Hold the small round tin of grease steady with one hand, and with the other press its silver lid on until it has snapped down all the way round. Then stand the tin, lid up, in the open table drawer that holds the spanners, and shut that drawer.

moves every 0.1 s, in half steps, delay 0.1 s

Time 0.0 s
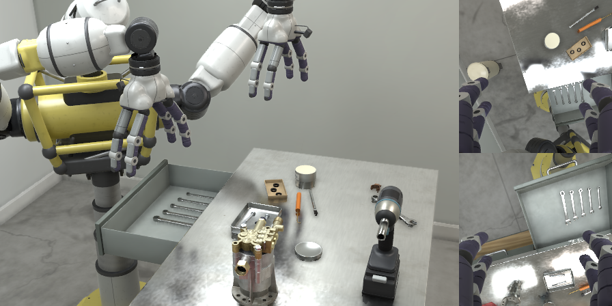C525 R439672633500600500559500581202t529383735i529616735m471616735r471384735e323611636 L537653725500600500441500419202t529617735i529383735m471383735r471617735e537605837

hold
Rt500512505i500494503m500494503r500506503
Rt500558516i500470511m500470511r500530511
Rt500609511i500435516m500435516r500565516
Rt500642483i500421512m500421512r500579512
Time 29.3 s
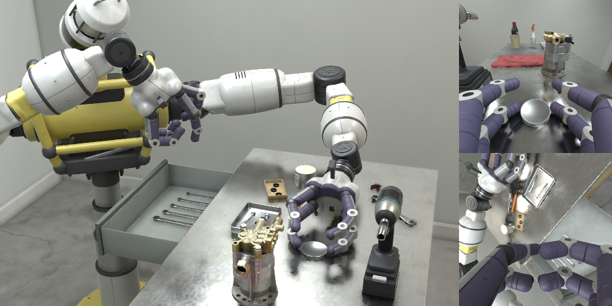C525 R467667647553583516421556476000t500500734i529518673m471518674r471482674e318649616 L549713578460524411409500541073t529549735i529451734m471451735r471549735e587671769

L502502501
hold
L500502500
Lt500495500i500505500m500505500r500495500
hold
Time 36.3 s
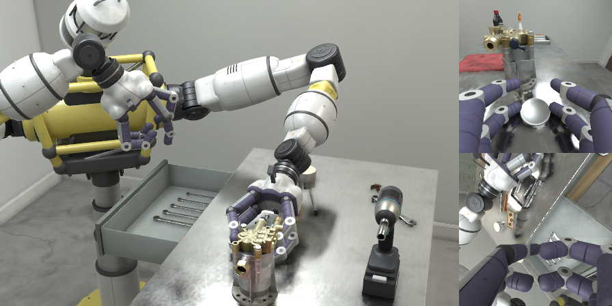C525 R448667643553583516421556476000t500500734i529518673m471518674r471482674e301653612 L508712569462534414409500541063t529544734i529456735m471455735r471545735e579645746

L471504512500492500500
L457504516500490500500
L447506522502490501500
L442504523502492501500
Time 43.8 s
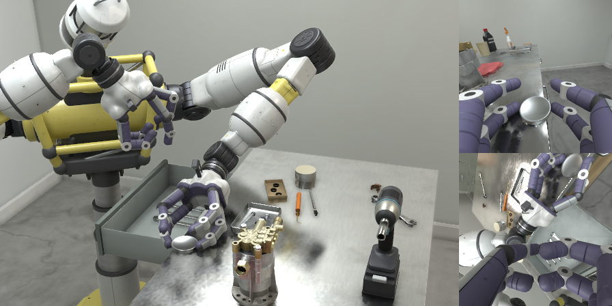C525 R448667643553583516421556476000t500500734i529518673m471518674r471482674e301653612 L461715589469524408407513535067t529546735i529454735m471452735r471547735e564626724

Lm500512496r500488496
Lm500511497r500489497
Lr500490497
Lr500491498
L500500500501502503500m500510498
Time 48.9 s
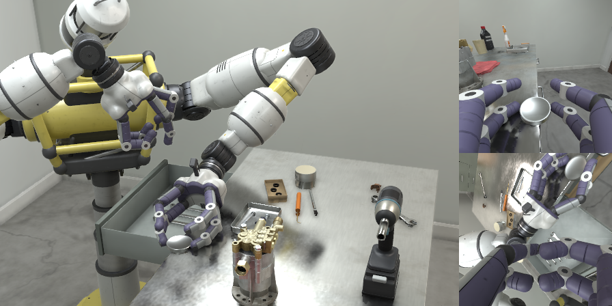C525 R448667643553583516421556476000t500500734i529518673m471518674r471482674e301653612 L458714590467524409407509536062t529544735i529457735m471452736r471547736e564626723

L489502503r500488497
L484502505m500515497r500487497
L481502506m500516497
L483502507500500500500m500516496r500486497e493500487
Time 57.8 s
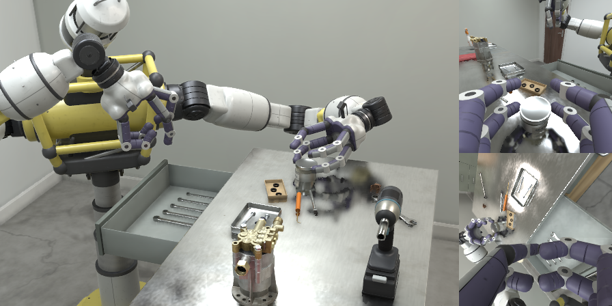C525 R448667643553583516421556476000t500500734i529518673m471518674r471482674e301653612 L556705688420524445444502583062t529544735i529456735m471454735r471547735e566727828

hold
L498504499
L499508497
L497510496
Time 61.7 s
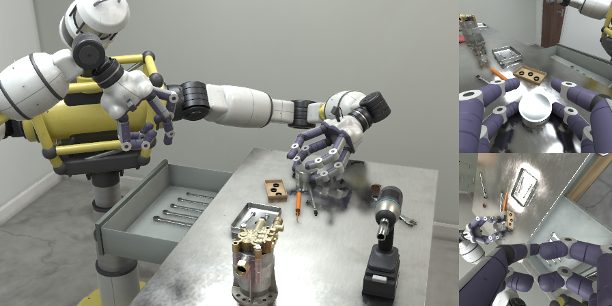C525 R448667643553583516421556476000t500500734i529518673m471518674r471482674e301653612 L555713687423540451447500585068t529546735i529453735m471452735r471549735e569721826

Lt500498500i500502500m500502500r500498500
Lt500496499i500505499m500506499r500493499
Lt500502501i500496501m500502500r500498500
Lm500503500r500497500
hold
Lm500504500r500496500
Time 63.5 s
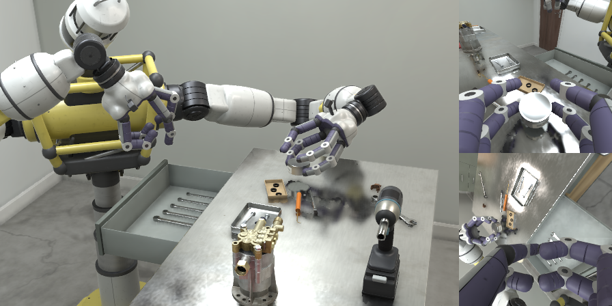C525 R450668644553583516421556476000t500500734i529518673m471518674r471482674e303653612 L545703682421541455450500587062t529543734i529456734m471454735r471546735e574715820

R552526517 L408492452499514502500e523464465
R566532522 L406496451499514502500m500509498r500492498e525460459
R574538522 L404500450499514502500e525458454
R579538522 L404500450497514501500m500510498r500491498e524450456
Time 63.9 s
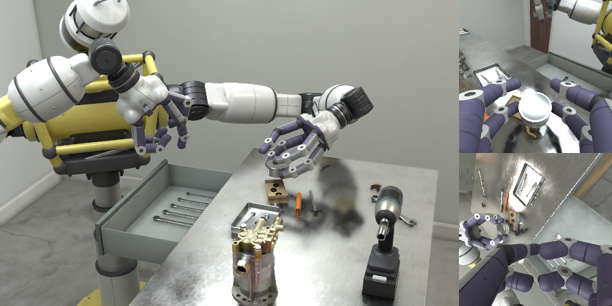C525 R461673647552583517420555476000t500500734i529518673m471518674r471482674e314654614 L525702672417542464460499592062t529543734i529456734m471454735r471545735e579705811

R580540525 L409510453497512501500
R582538526 L420520459499510502500
R582540526 L436530468498506504500m500510497
R578536524 L454536475498504504500m500511497r500490498
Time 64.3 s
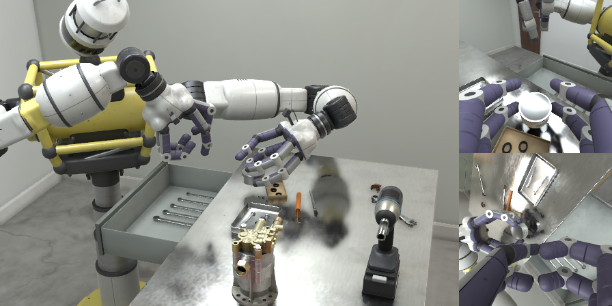C525 R478682653552584517420555476000t500500734i529518673m471518674r471482674e329656618 L506704663413542473470499595062t529543734i529456734m471455735r471545735e584694800

R570532522 L470536484497502501500
R559528518 L484534491
R543522512 L495526497
R531514510 L500514500m500511497r500489498
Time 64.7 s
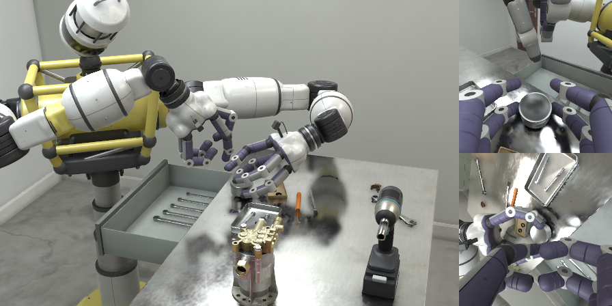C525 R491688656552584517420555476000t500500734i529518673m471518674r471482674e338657621 L500711660412541474472500596062t529543734i529456734m471455735r471545735e584692798

R518508505 L500506500
L500502500m500512497
R501500498499500497500 Lm500512498r500488498
hold
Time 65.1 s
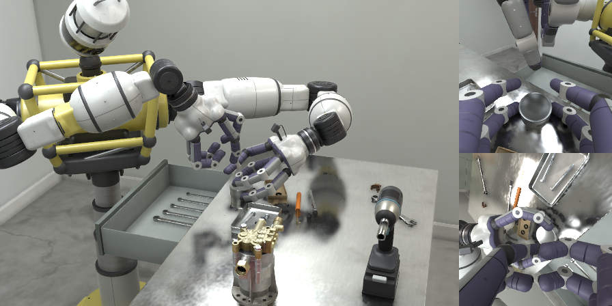C525 R495690658553583516420555476000t500500734i529518673m471518674r471482674e341658622 L500713660413541473471500596062t529543734i529456734m471455734r471545735e584693799

hold
R504508502
R509520505 Lm500513498r500487497
R515538506
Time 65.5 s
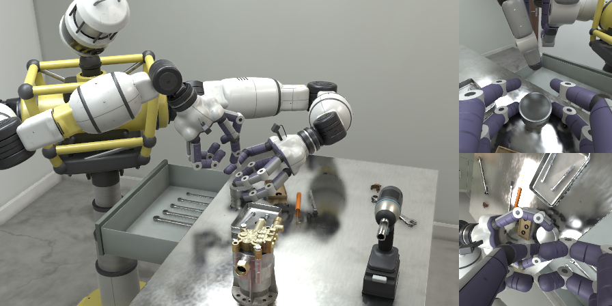C525 R496691658553583516421556476000t500500734i529518673m471518674r471482674e342659622 L500713660413541473471500596062t529543734i529456734m471455734r471545735e584693799

R519550508
R515558506
R511556506 Lr500486497
R504550502
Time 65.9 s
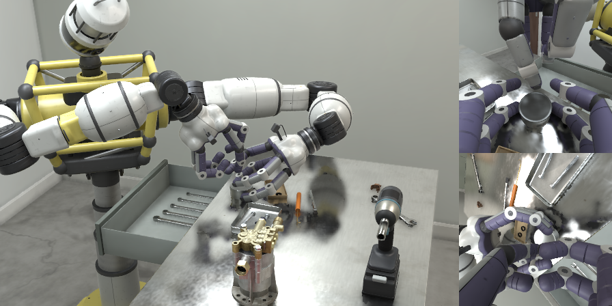C525 R499700659553583516421556476000t500500734i529518673m471518674r471482674e343663622 L500713660413541473471500596062t529543734i529456734m471455735r471545735e584693799

R500542500 Lm500514497
R500532500
R500526500
R500522500 Lr500485497
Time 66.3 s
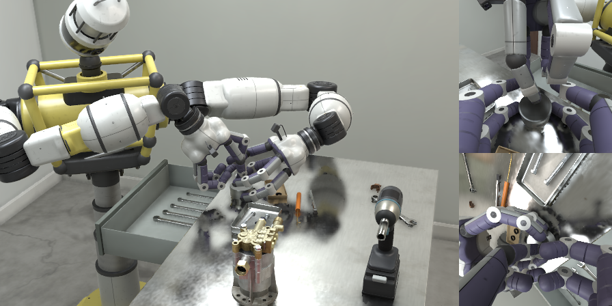C525 R500710659554583516421556476000t500500734i529518673m471518674r471482674e343668621 L500713660413541473471500596062t529543734i529456734m471455735r471545735e584693799

R500524500
R501530498 Lm500515497
R503536499
R504540500
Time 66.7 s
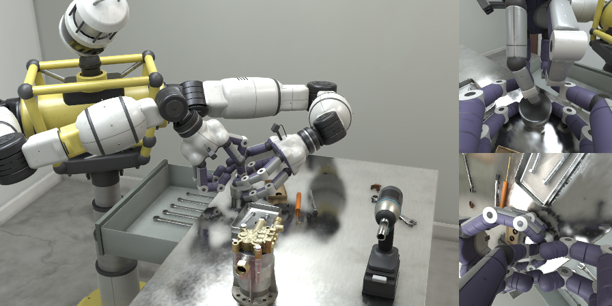C525 R499710659555582516422557476000t500498735i529518673m471518674r471482674e341670620 L500713660413541473471500596062t529543734i529456734m471455735r471545735e584693799

R504542500t501505500 Lr500485497
Rt501507499
Rt501509498
Rt502512497
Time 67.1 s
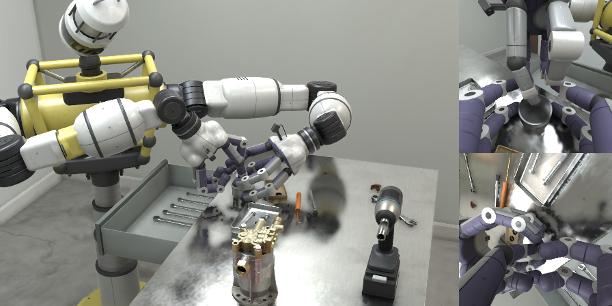C525 R499711659556581516423559476000t499492737i529518673m471518674r471482674e340671620 L500713660413541473471500596062t529543734i529456734m471456735r471544735e584693799

Rt502514496
R505538503t503516495
Rt503517494
Rt503518494
R505534503t503519493
R504528502t504520492
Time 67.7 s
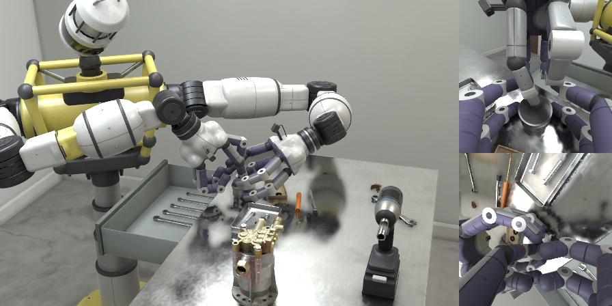C525 R499711659557581517423559476000t499494737i529518673m471518674r471482674e340671620 L500713660413541473471500596062t529543734i529456734m471456735r471544735e584693799

R504514502t504520492
R502494501t504520492 Lm500514496
R500464500t504519492 Lt500512500i500488500m500502497r500498497
R499432497 Lm500499498r500500498
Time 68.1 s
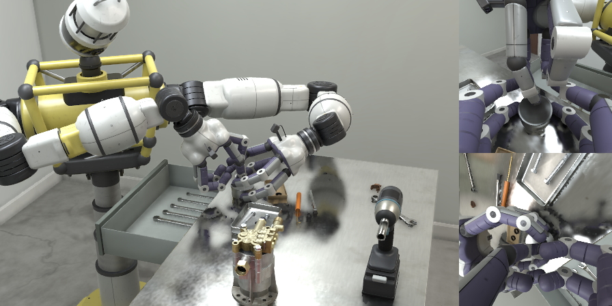C525 R500708660554582517421557476000t503513730i529518673m471518674r471482674e342668621 L500713660413541473471500596066t529546735i529454734m471456734r471544734e584693799

R491412495t499494502 Lt500510500m500497498r500503498
R476416494t497487506 Lm500496499r500504499
R453430486t497487506 L498498499502500496500m500495500r500506500
R432446479t498492503 L498496499504502488500m500493501r500507501
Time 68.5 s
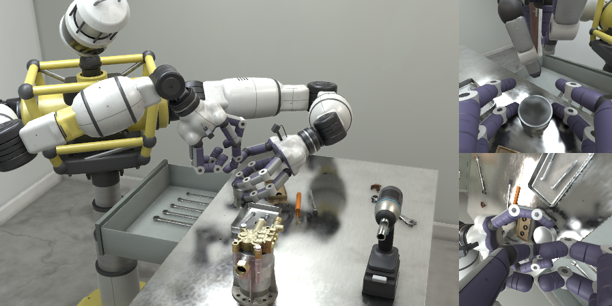C525 R496692658554583516421556476000t501505733i529518673m471518674r471482674e342660622 L500713660413541473471500596085t529555734i529445734m471452732r471548732e584693799

R415456472 L494494499505504478500m500493502r500507502
R407460470 L492492498507506470500
R404462471 L489490499510508465500
R404462471 L489490499512510461500
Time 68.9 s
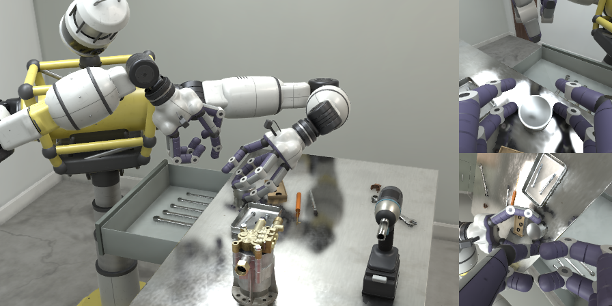C525 R479683653555582515421557476000t500500735i529518673m471518674r471482674e328656617 L500712660420555477473501596085t529555734i529445734m471445734r471555734e585688795

R407464470 L490492497510510465500
R410464472 L492494498508508473500
R426472476 L496496500505504482500
R449482484 L498498499502502492500
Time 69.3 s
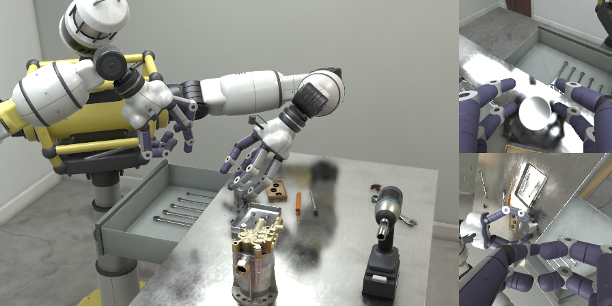C525 R458674647555582515422557476000t500500735i529518673m471518674r471482674e307655612 L498711660434574486479500598085t529555734i529445734m471445734r471555734e587673783

R471490491 L500502500
hold
hold
L502500501
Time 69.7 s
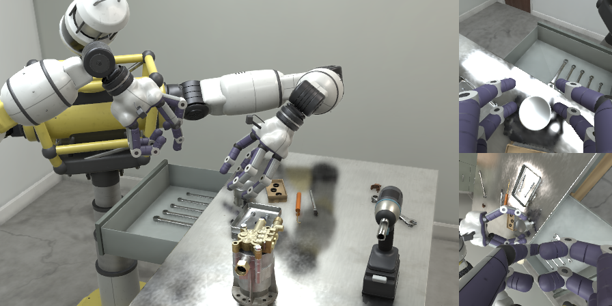C525 R454673645554583516421557476000t500500735i529518673m471518674r471482674e304655612 L498711660435574486479500598085t529555734i529445734m471445734r471555734e587672782

hold
R498500499 L504500502t500498500i500502500m500502500r500498500
L512498504t500495499i500508499m500507499r500492499
L513498505t500490500i500510500m500510500r500490500
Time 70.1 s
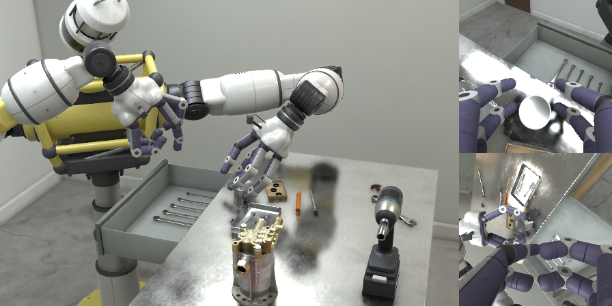C525 R454673645554583516421556476000t500500735i529518673m471518674r471482674e305654612 L499711660434574486479500598084t529555734i529445734m471446734r471554734e587672783

L510498503t500498500i500503500m500503500r500497500
Lt500495499i500507499m500508499r500493499
Lt500493498i500511497m500513497r500487497
Lt500490498i500513497m500515497r500485497
